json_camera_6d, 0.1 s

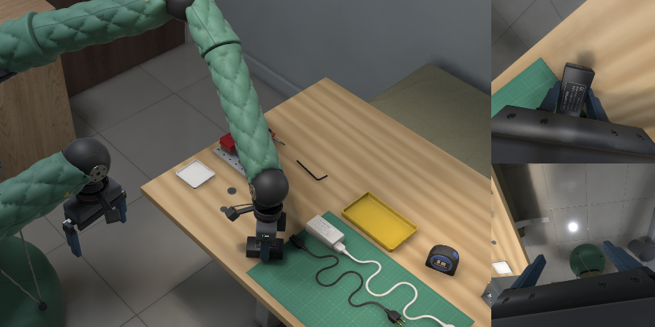R -301 143 1364, -4 71 70, -64 52 -56, 110. L 47 205 1627, -3 73 68, 7 -68 73, 44. Camera 1310, 4 -71 -70
{"right": {"position": [-0.301, 0.143, 1.364], "rotation": [0.765, 0.475, -0.435, -0.643, 0.520, -0.562], "gripper": 0.110}, "left": {"position": [0.047, 0.205, 1.627], "rotation": [-0.998, -0.064, 0.030, 0.065, -0.680, 0.730], "gripper": 0.044}}

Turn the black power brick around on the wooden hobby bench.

{"right": {"position": [-0.302, 0.143, 1.364], "rotation": [0.765, 0.475, -0.434, -0.642, 0.520, -0.563], "gripper": 0.110}, "left": {"position": [0.045, 0.202, 1.626], "rotation": [-0.981, -0.150, 0.127, 0.195, -0.664, 0.722], "gripper": 0.034}}
